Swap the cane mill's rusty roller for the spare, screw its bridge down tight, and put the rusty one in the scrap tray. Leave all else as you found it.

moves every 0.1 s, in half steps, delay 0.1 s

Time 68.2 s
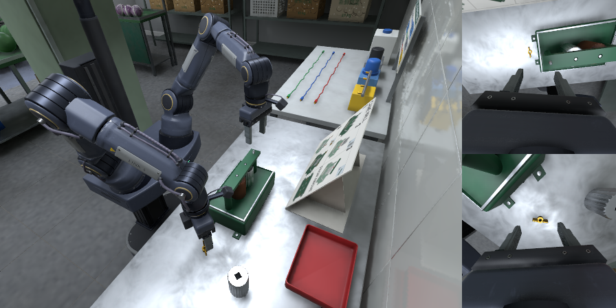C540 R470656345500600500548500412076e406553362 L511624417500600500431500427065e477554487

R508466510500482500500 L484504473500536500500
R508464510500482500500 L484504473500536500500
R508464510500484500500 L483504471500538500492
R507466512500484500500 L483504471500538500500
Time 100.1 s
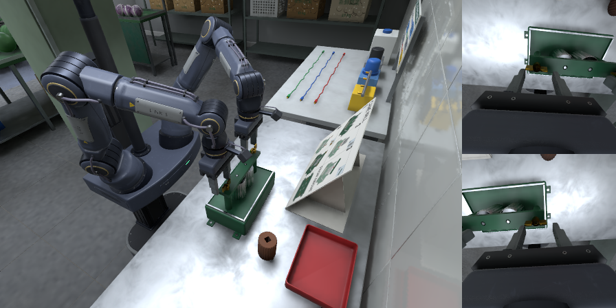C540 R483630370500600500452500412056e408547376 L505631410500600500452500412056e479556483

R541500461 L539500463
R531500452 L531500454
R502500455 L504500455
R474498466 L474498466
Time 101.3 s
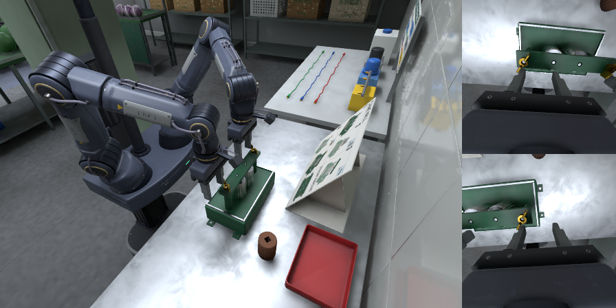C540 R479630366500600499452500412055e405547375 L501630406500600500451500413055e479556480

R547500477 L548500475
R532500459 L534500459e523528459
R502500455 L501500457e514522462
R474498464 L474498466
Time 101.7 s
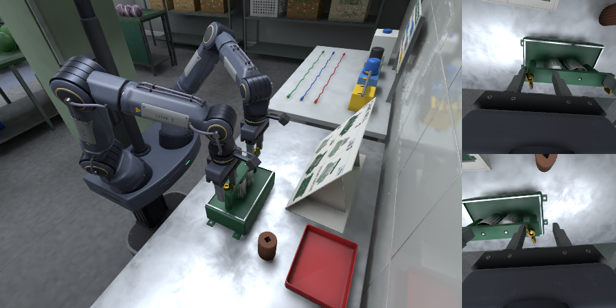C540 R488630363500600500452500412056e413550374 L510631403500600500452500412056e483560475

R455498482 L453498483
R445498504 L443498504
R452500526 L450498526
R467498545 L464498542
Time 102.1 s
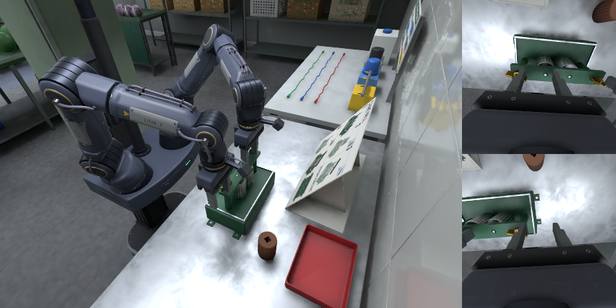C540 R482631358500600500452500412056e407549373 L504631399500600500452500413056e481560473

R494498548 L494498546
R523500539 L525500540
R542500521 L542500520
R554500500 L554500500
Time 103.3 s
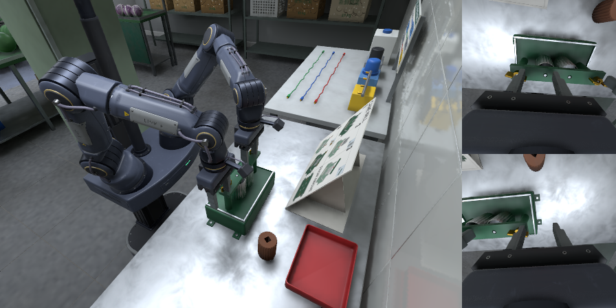C540 R482631359501600500452501412056e407549373 L504631399500600500452500412056e481559473

R494498548 L495498548e498490539
R523500539 L523500539
R542502520 L540500519
R552500499 L552500499
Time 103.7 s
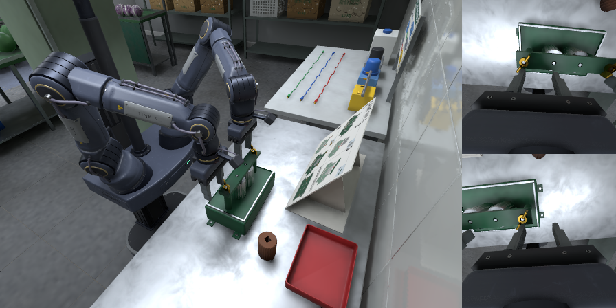C540 R479631366500600500452500412055e405547375 L501631406500600499451500413055e479556480

R547500477 L547500477
R534500457 L535500460
R502500455 L504500455
R472498464 L474498464
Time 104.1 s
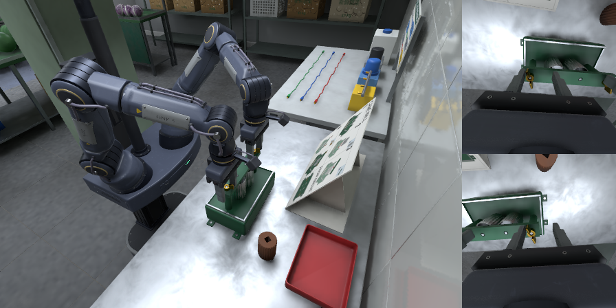C540 R488631363500600500452500412056e414551374 L510631403500600500452500412056e483560475

R455498482 L453498481
R443498504 L443498504
R452500526 L452498526
R465498545 L466498543
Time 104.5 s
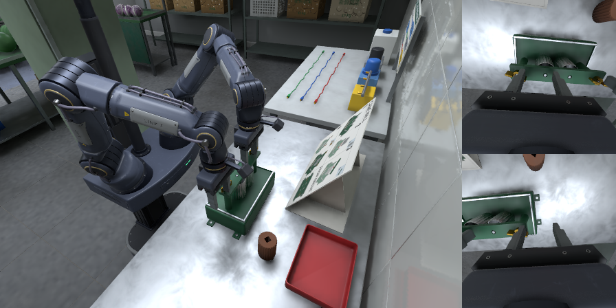C540 R482631358501600500452500412056e407549372 L504631399500600500452500413056e481559473

R494498548 L496500547
R523498539 L523500539
R534502534 L534502534
R529506532 L529504532
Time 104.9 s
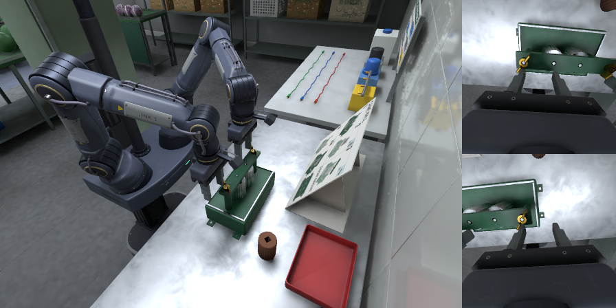C540 R479631366500600499452500412055e405547374 L501631406500600499451500413055e479556480

R524508525 L525508523
R525510509 L525510507e519514499
R523510498 L524510496
R512504495
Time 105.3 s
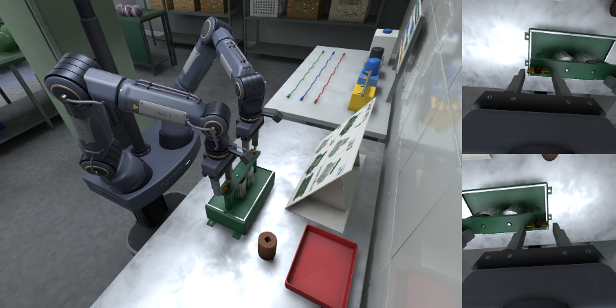C540 R485633370500600500452500412056e411549376 L507633411500600500452500412056e480557482

hold
hold
R498500501500500500477 L498498501500500500477
hold
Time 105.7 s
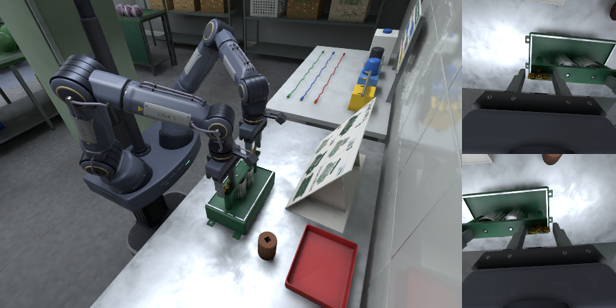C540 R487633370500600500452500412056e413549376 L509634410500600500452500412056e482558482

hold
hold
hold
hold
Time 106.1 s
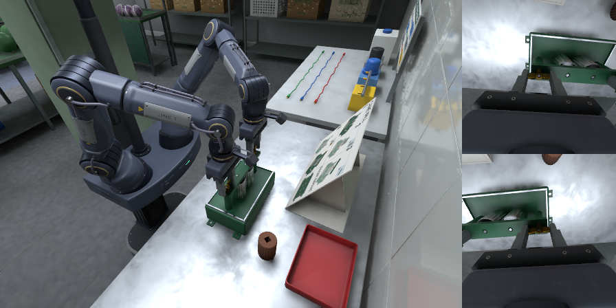C540 R487634370500600500452500412043e413549376 L509634410500600500452500412043e482558482

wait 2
R499498502500524500500 L500498500500528500500
R499498502500548500500 L500498500500554500500
R499498502500556500500 L500498500500564500500
R499498502500552500500 L498498499500562500500
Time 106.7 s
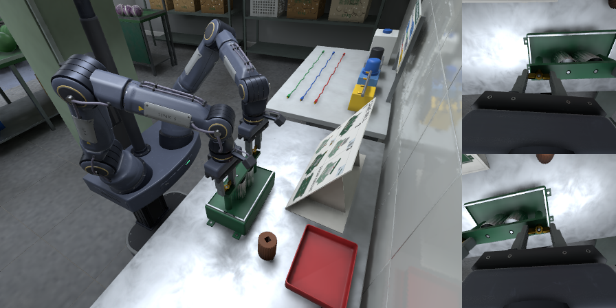C540 R487634370500600500439500421043e413549376 L509634410500600500437500422043e482559482

R499498502500542500500 L498498499500550500500
R499498502500532500500 L498498499500540500500
R499498502500524500500 L498498499500528500500
R499498502500516500500 L498498499500520500500
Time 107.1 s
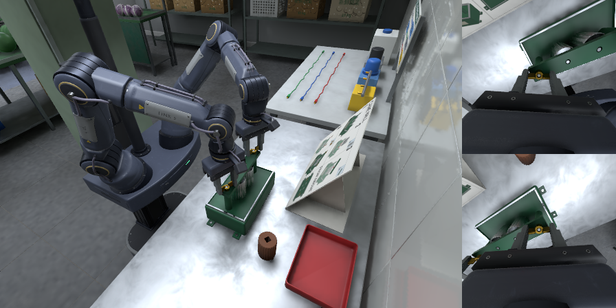C540 R487634370500600500418500442043e413549378 L509634410500600500414500449043e484560483

hold
hold
R499498502500504500500
hold
R499498502500504500519 L498498499498504499519
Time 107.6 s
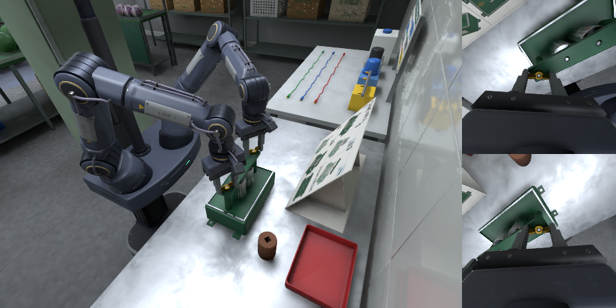C540 R487634370500600500415500447043e413549379 L509634410500600500411500455043e484560483

hold
hold
hold
hold
hold
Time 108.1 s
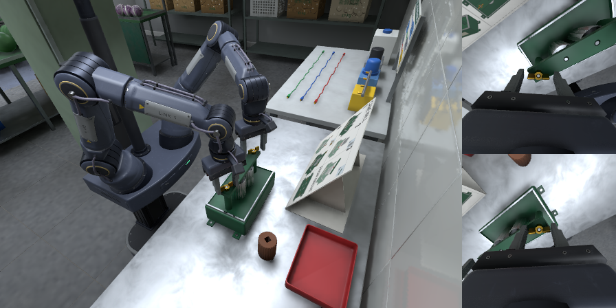C540 R487634370500600500415500448055e414549379 L509634410500600500410500457062e484560483

R498494499 L499496502
R498474499499498498500 L499476502
R501454498497496497518 L499454504
R509452488494486492500 L498432514
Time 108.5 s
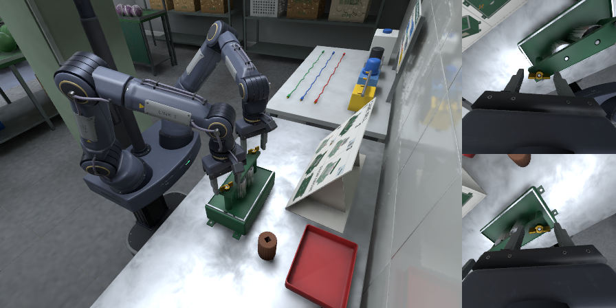C540 R487632370500600500414500448062e413548379 L509632410500600500410500457062e484560483

R524468473489476487500 L502424530
R538498456486470484500 L508430554
R551522447486468482500 L514446574
R555538442486468482500 L515466583e476486558
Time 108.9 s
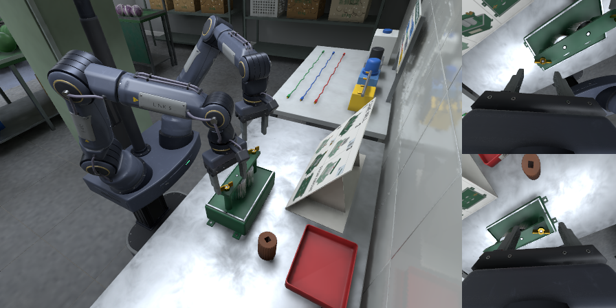C540 R492626365509599494423503436080e411548378 L510618416500600499410500457062e479556488

R554538444486470482500 L512482578
R554540444484470481500 L510490563
R554540444484470481500 L505494543
R552542443486470482500 L503498521
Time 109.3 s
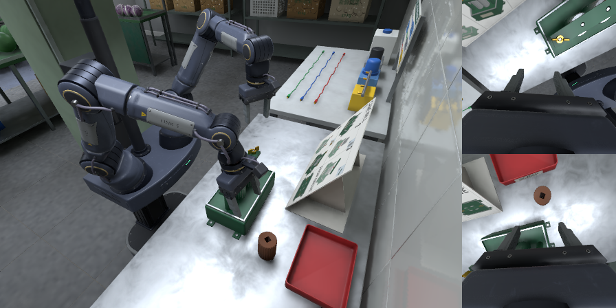C540 R504634353523597488440504420080e417552374 L513613431500600499410500457062e474553500

R551544447486468482500
R542544457485468479500
R531542469486470482500 L498498501
R517534484491480487500
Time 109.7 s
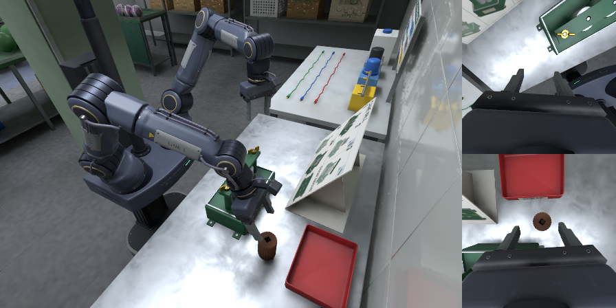C540 R514643342538591485459502409080e422557368 L514613434500600500410500457062e473552501

R506526493
R502510501499498498500
R498502499
hold
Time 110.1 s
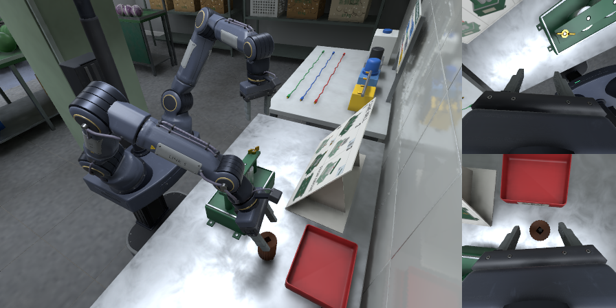C540 R517649340544589485468500405080e423560365 L514613434500600500410500457062e472552501

hold
hold
hold
R500524500
R502548499
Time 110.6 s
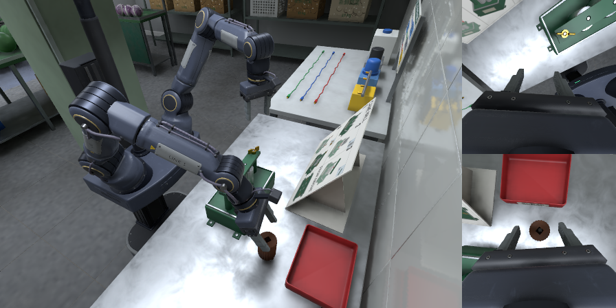C540 R517649340544588485468500405080e423560365 L514613434500600500410500457062e472552501

R501562498
R500556500
R498544501
R498532501
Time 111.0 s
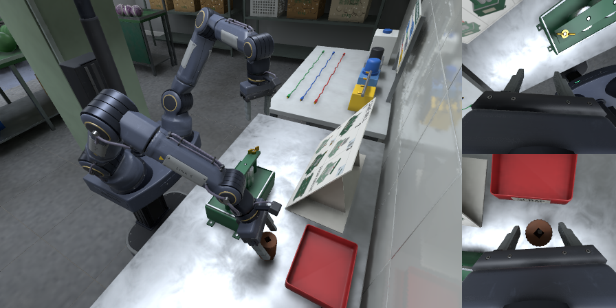C540 R517661340544589485468500405080e428564364 L514613434500600500410500457062e472552501

R498516499
hold
hold
R498496501501500498463
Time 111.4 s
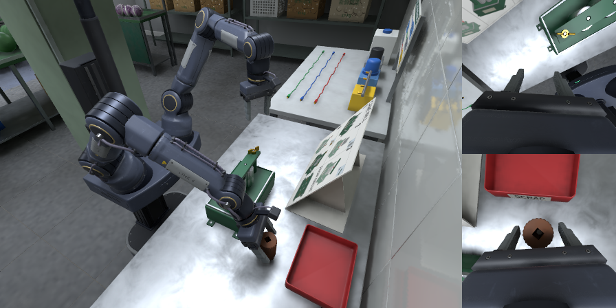C540 R517664340544589485468500405080e430566363 L514613434500600500410500457062e472552501

R498498501
R498498501500500500500
hold
R500498500
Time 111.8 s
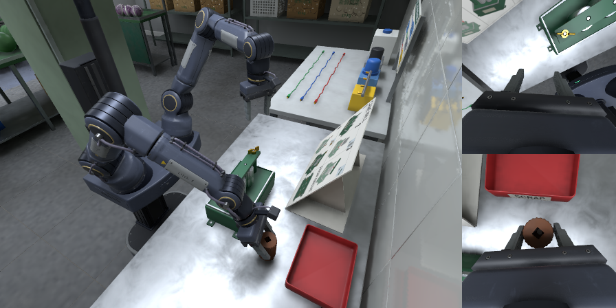C540 R517664340544588485468500405054e430565363 L514613434500600500410500457062e472552501

hold
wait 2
R502472499
R509446496500502500500
R537422491499504498500
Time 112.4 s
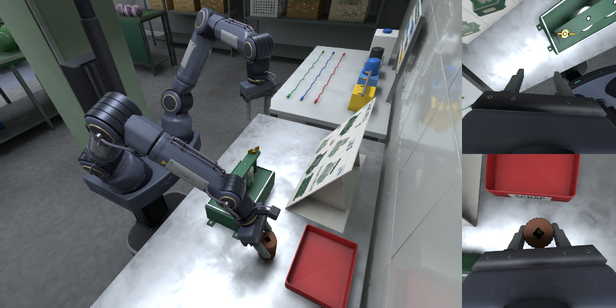C540 R517664340543589485468500405053e430565363 L514613434500600500410500457062e472552501

R560416485499504498500
R586438479499504498500
R600464473499506498500
R600488475499506498500
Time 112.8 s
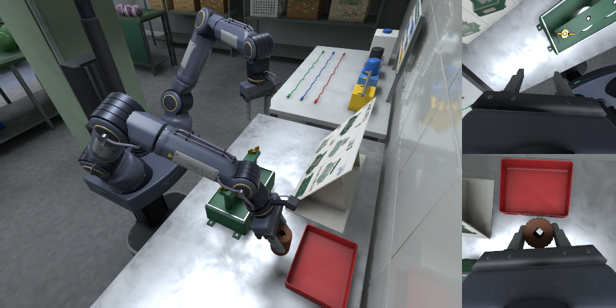C540 R528650336543589484465500406053e433568364 L514613434500600500410500457062e472552501

R587490476499506496500
R563490481
R543488487
R520488493
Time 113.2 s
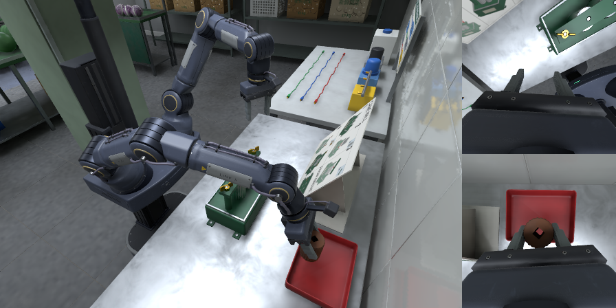C540 R547651332542589483462500408053e448585365 L514613434500600500410500457062e472552501

hold
hold
R496490501
hold
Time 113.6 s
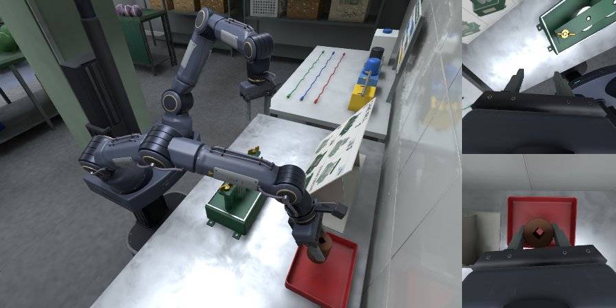C540 R550651331543588482462500408053e450589366 L514613434500600500410500457062e472552501

hold
R498510501
R498530501
R496544501
R496540501
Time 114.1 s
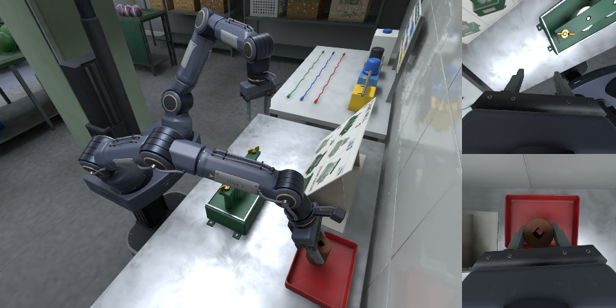C540 R550656331543588482462500408053e450590365 L514613434500600500410500457062e472552501

R495530503
R498526501500500500523
R498512501
hold
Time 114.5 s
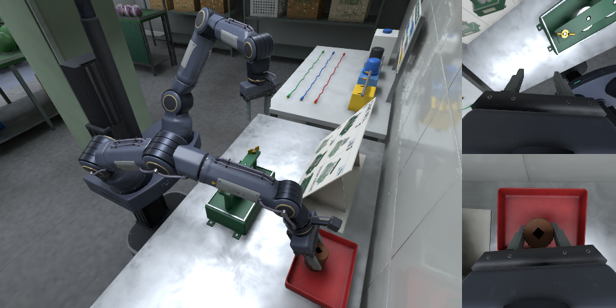C540 R550663331543588482462500408053e451593365 L514613434500600500410500457062e472552501

hold
hold
hold
hold
